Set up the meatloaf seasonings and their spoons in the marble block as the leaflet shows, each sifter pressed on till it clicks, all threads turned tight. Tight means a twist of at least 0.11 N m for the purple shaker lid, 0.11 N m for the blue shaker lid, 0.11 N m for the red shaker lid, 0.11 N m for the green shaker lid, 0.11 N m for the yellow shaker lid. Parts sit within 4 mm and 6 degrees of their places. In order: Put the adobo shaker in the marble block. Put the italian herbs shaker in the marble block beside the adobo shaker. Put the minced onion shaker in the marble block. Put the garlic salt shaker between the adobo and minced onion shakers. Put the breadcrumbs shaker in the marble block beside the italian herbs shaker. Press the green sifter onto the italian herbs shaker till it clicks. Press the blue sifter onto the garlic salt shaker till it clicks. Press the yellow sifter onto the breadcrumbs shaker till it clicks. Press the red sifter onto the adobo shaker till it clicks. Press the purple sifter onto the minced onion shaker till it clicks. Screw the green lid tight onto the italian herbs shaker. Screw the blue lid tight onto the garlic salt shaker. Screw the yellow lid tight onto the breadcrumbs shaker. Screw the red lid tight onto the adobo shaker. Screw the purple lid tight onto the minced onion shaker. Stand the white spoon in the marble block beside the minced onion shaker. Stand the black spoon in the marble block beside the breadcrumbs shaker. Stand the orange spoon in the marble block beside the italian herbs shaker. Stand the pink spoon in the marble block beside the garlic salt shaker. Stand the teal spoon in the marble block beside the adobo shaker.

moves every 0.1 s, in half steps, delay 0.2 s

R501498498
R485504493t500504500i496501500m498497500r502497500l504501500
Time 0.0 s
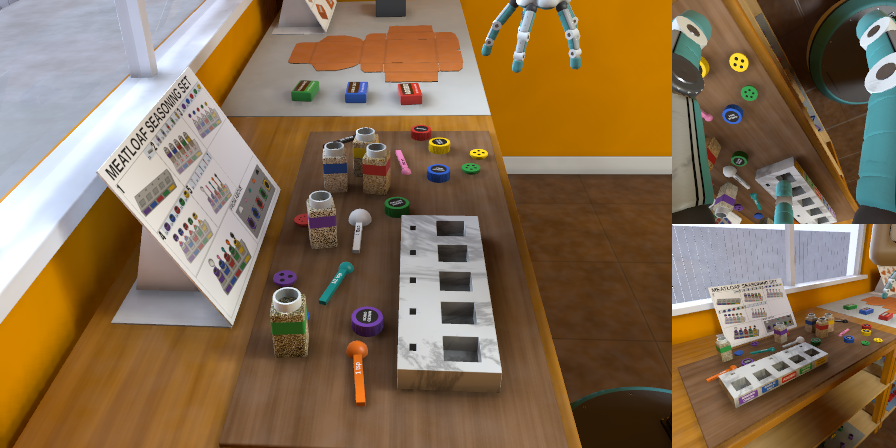C532 R589604564500600500504500400158t500410647i585472647m553573647r447573647l415472647e616455516

R460512487500502500500t500507500i493502500m496494500r504494500l507502500
R432522477500504500500t500510500i491503500m494492500r506492500l509503500
R406532471500506500500t500510500i491503500m494492500r506492500l509503500
R391536466500510500500t500509500i490503500m494492500r506492500l510503500
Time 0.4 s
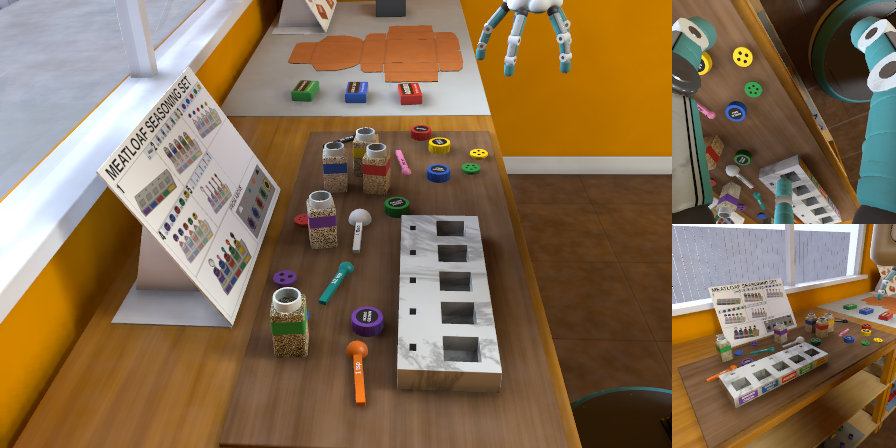C532 R581606561500600500503500400149t500417647i578474647m549567647r452567647l422474647e611458516

R384538463500510500500t500506500i490504500m494491500r506492500l510504500
R382540462501510503500t500505500i490504500m494491500r506491500l510504500
R382540462501510503500t500505500i490504500m494491500r506491500l510504500
R384538463499510502500t500506500i490503500m493491500r506491500l510503500
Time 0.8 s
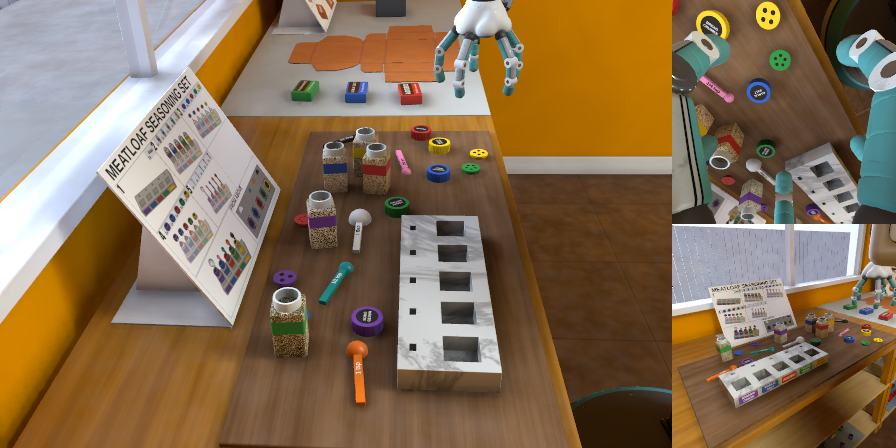C532 R555615554501600500495500400126t500427647i566479647m541556647r459557647l434479647e595467515

R384538463499510502500t500507500i489503500m493491500r507491500l511503500
R386538464501510503500t500508500i489503500m493491500r507491500l511503500
R389536465501510503500t500509500i489503500m493491500r507491500l511503500
R406530471499508502500t500509500i489504500m493491500r507491500l511504500
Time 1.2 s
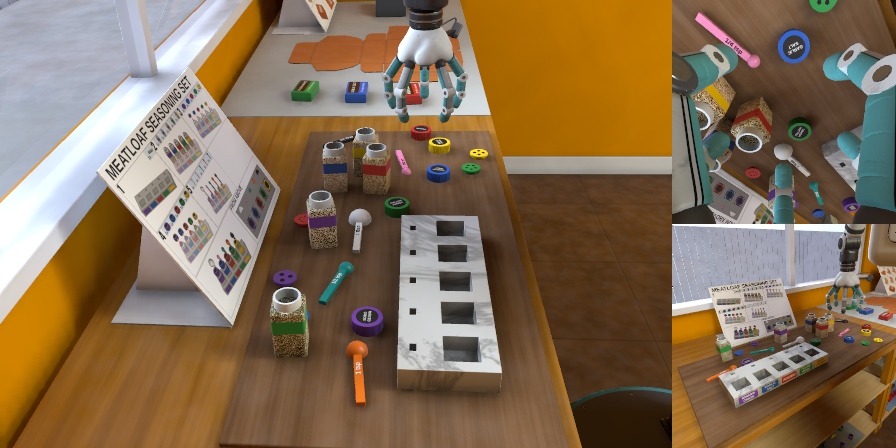C532 R529624546501600500487500401102t500436647i554482647m533546647r467546647l446482647e580481511

R430522476499504502500t500509500i489504500m493491500r507491500l511504500
R458512486t500509500i489504500m493490500r507490500l511504500
R485504495t500510500i494502500m497495500r503495500l506502500
Rt500510500i494502500m497495500r503495500l506502500
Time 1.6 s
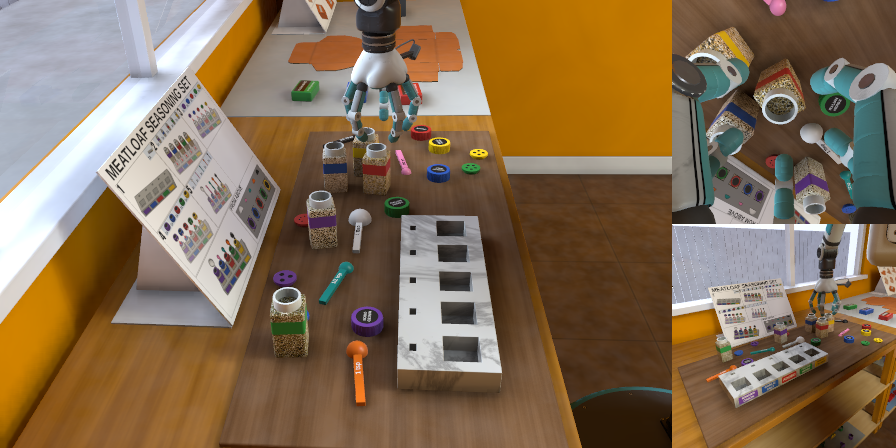C532 R512630541501600500484500401077t500447647i541487647m525535647r475535647l459487647e572492507

R503498499t500511500r502497500
Rt500506500
Rt500506500
Rt500504498i495501498m497496498r503496498l505501498
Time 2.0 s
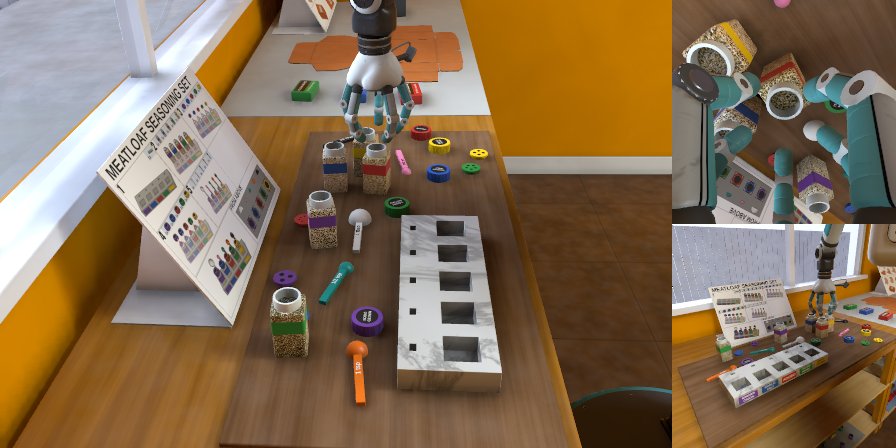C532 R512630541500600500484500401061t500459647i536489647m522530647r478530647l464489647e572492507

R504496499t500503500i500500499m500500499r501500500l500500499
Rt500501500i501500500l499500500
Rm501502501
hold
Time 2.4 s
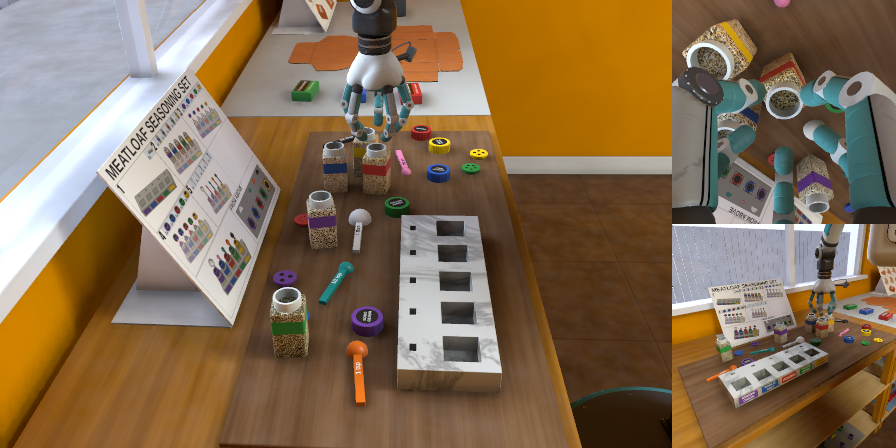C532 R512630541500600500484500401057t500463647i534489646m521529646r479529647l466489646e572492507

Rr499500500
R503504499
R503522499500502500500
R501540496
R501544498
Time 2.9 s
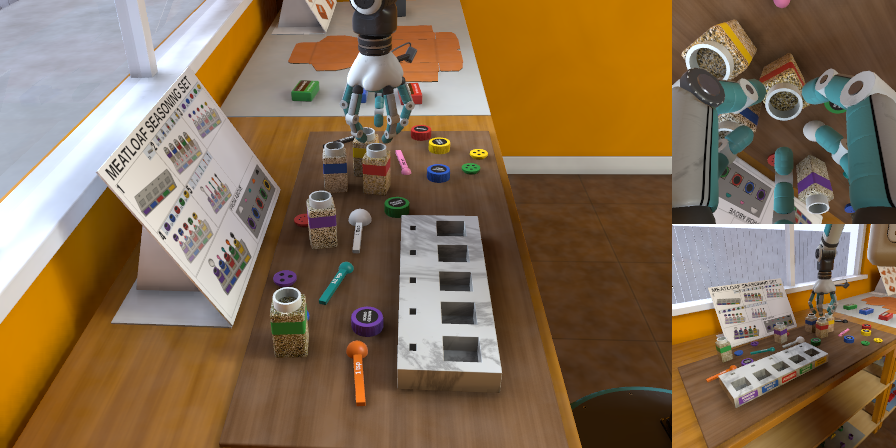C532 R512632541500600500483500401058t500463647i535489647m522530647r478530647l465489647e572494508

R503536499
R503518499
hold
hold
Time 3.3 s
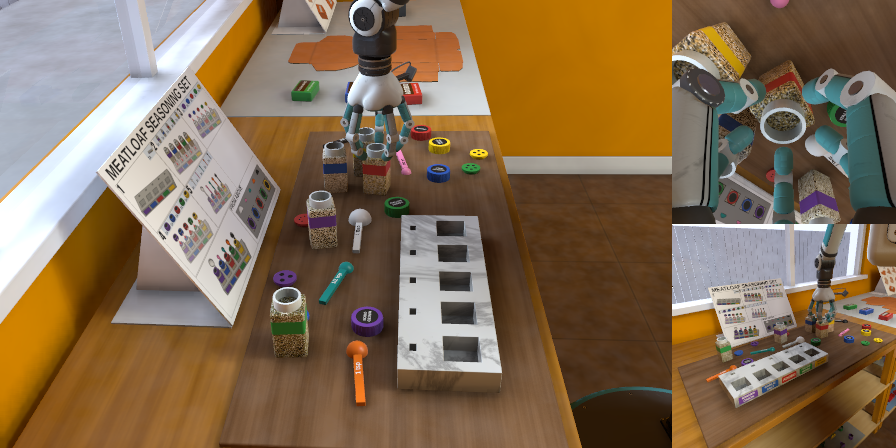C532 R512640541500600500483500401058t500463647i535489647m522530647r478530647l465489647e570500508

Ri499500500m500499500r501499500l501500500
Rt500504500i496501500m498496500r503496500l504501500
Rt500507500i493502500m496494500r505494500l507502500
Rt500510500i491503500m494492500r506492500l509503500
Rt500505500i495501500m496496500r504495500l505501500
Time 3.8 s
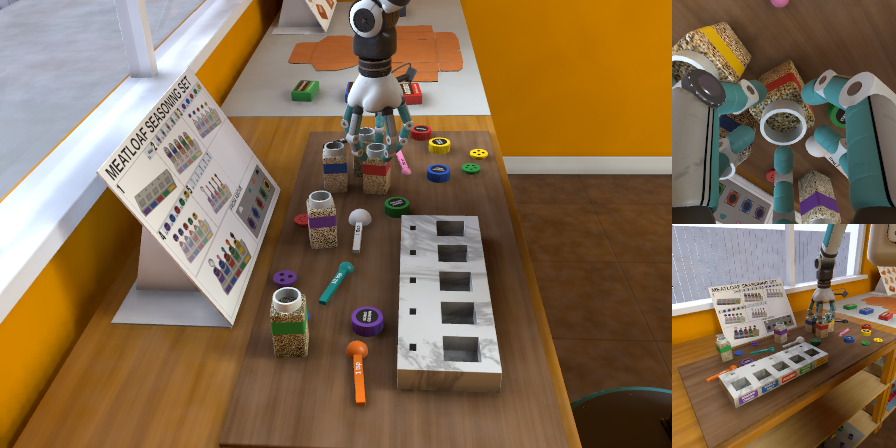C532 R512640541500600500483500401051t500466647i532490647m520527647r480527647l468490647e570500508

Rt500505500i495502500m500500499r503495500l505502500
Rt500506498i493502497m494492496r505493497l508502497
Rt500515493i480506490m486481489r512483489l520507490
Rt500517491i478507487m484478487r514480486l522507487
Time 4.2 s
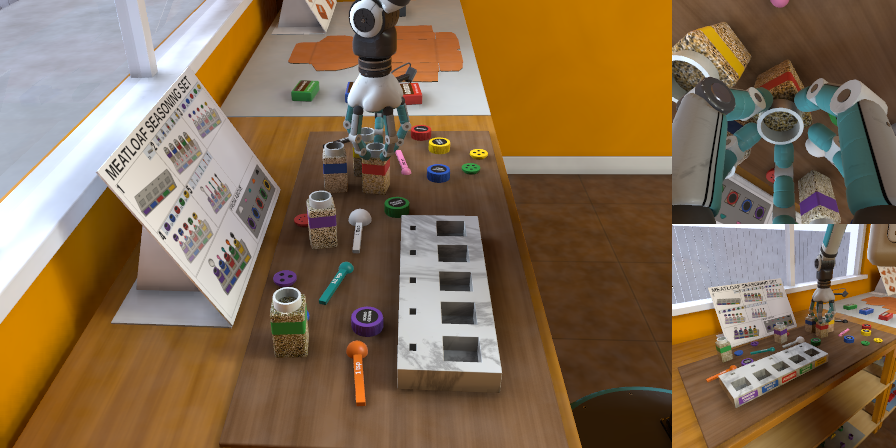C532 R512640541500600500483500401041t500472647i526492647m518525647r484522647l474491647e570500508

R504484493t500515492i483505490m486480488r512482488l520507488
R509460480t500513493i485503492m487480489r509486491l520507489
R514446452502498501500
R526448416500496500500t500514494i484503492m486479488r509485491l521507489
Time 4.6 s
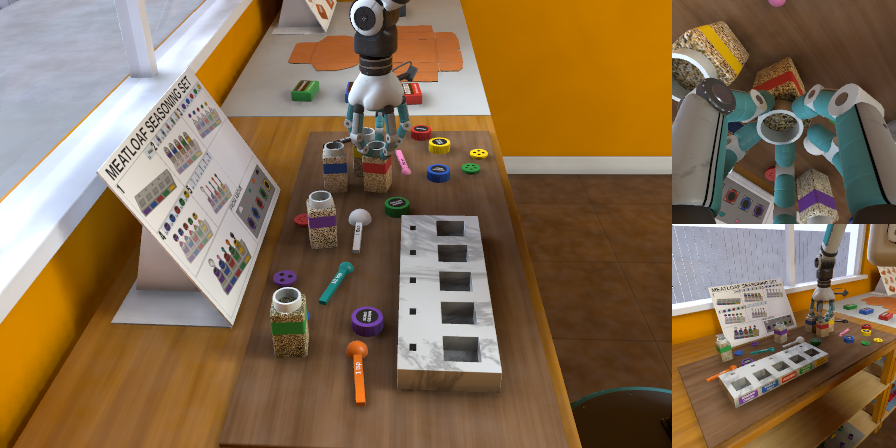C532 R513636539500600500483500401037t500473646i522494644m517525647r488519645l474491647e571495507

R535462389500494500500t500517491i480505488m483476484r512482487l525509485
R537474377500492500500t500520489i477506486m481473481r514479484l529510482
R538482374498492499500t500522488i474506484m480471479r516477482l531511480
R538486374498490499500m480470478l531512479
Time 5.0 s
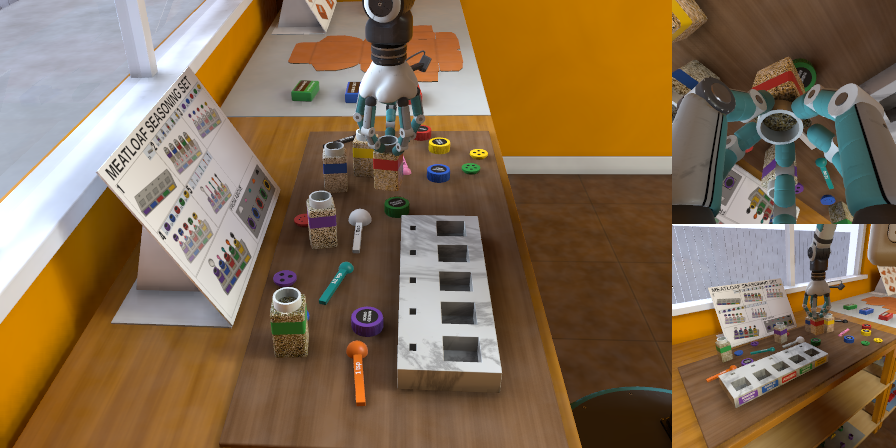C532 R519628517500600501487501401037t500474646i522495644m517525647r488519645l474491647e572481495

R540488374500490500500t500522488i474505484l532512479
R540488374500492500500
R540488374498492499500
R538488375498490499500
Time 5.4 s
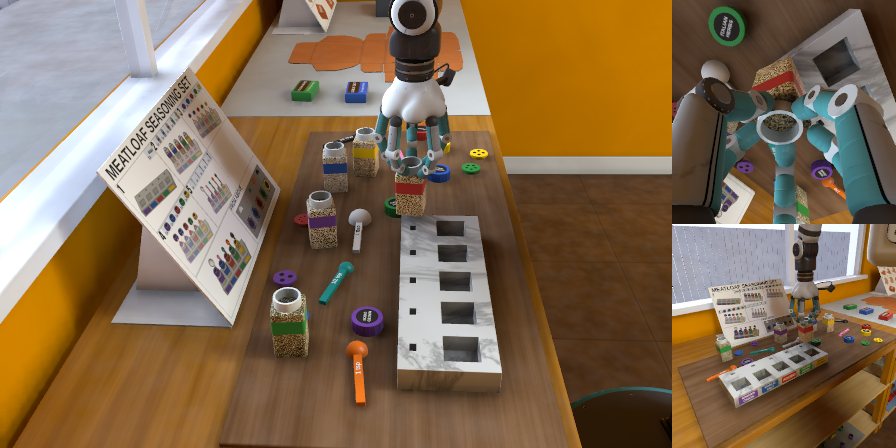C532 R527626489499600501494501400036t500474645i521495644m517525647r488519645l474491647e573472480

R537490377498492499500
R538496382498494499500
R532506403498494499500
R521518431498496499500
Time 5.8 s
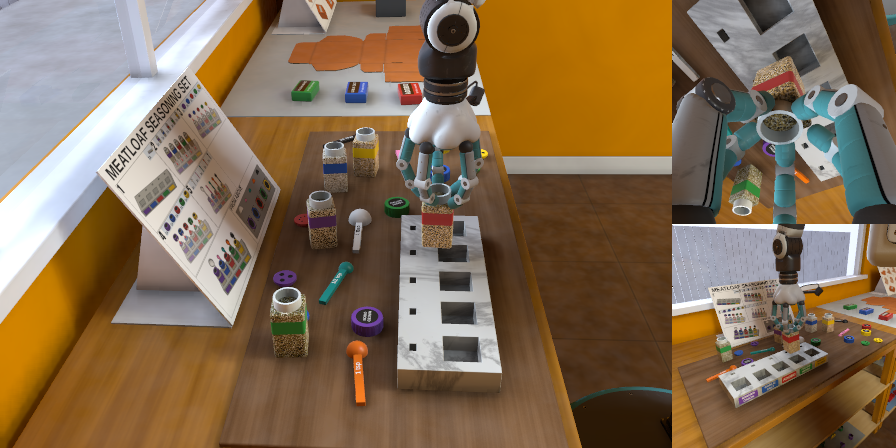C532 R535624461500600501500501400036t500474645i521495644m517525647r488519645l474491647e575467463

R513518462498498499500
R504508487
Ri474504484l532513478
R501498503
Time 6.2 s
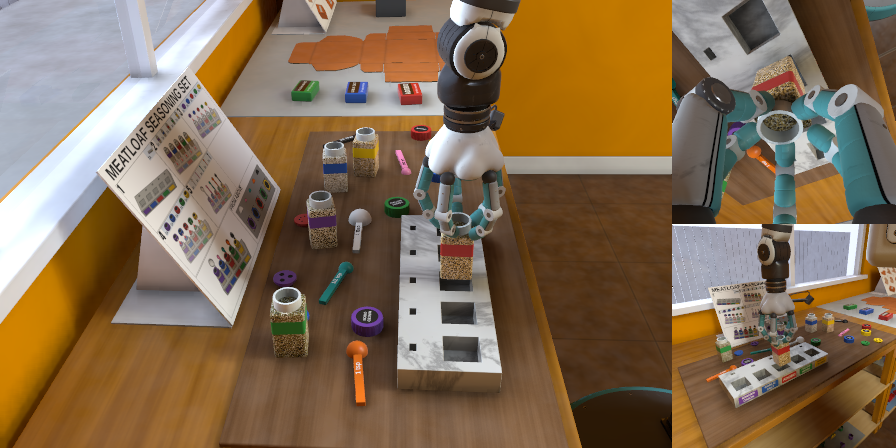C532 R538627451500600500502500400036t500474645i521495644m517525647r488519645l474491647e574469456

hold
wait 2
R501498504
hold
Rt500521489i474503484m480469477
